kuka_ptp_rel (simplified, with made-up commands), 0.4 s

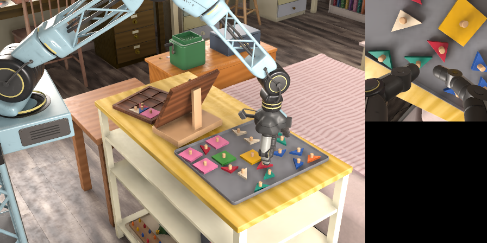R joints 27 53 8 89 -10 39 -55, 743 -281 74, 0 0 -100, 76 65 0, 20, tips 0 -23 176, 30 126 156, 0 21 178, -30 126 156. Torso joints 575. Base. Camera -34 -1352 983, 35 79 -51, 90 -43 -4

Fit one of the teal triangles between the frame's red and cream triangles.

PTP_REL {A1 1.10, A2 0.87, A3 -0.06, A4 -0.40, A5 -0.15, A6 -0.47, A7 -1.06}
